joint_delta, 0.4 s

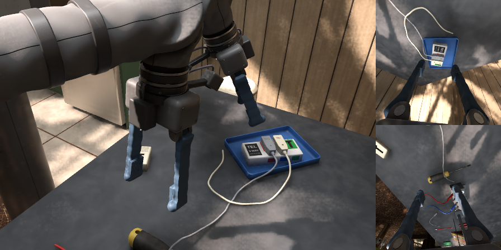R joints 87 29 -87 90 -138 125 -57, 552 -153 161, -5 -15 -99, 96 -27 0, 79. L joints 64 23 -60 96 96 -142 142, 616 145 150, 35 22 -91, -54 84 0, 74. Camera 753 -475 535, -34 75 -57, 91 42 1

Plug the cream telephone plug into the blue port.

done
